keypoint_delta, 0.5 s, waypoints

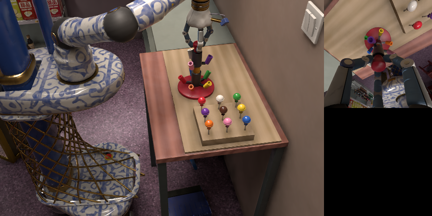R 104 704 1074, -2 100 0, -84 -1 -55, 28, tips 0 -21 146, 19 12 147, -20 11 147. Base. Camera 916, -3 69 73, 100 4 0

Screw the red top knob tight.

R500500500487500473514500527t500522489i471482481m530483481 B500500500
